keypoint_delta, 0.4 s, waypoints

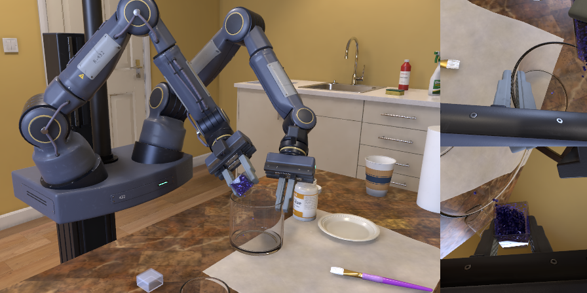R 56 290 767, 32 42 -85, 71 -70 -7, 36. L 142 349 791, -26 71 -66, -93 0 36, 6. Camera 457, 0 26 97, 100 -1 0

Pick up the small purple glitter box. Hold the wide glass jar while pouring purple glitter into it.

R501504504502485493497493498 L500500500504500498496500501
